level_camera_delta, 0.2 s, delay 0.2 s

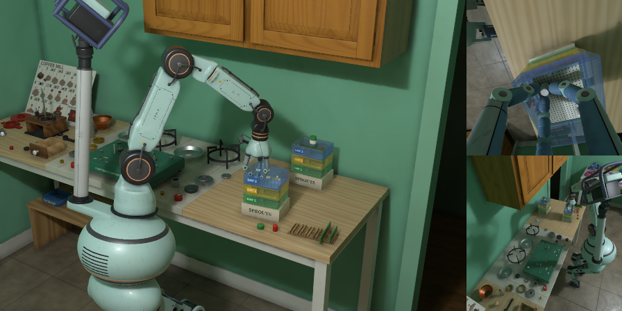R 87 961 1972, -7 100 -2, 96 7 26, 16, tips 0 -15 146, 15 8 146, -14 8 146. Base. Camera 1116, 0 41 91, 100 0 0

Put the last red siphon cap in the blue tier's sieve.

R500493500500500500503t500498500i501501500m498501500 B500500500
